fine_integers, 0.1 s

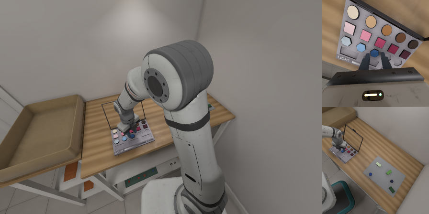R 398 273 838, 0 1 -100, 75 -67 -1, 32. Base. Camera 6 142 1408, 72 -7 -69, -9 -100 0
39798,27314,83752,-28600,-12815,-38,3229,0,0,0

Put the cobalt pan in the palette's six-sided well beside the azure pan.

40929,24187,86039,-28462,-13122,-33,3629,1,5,4
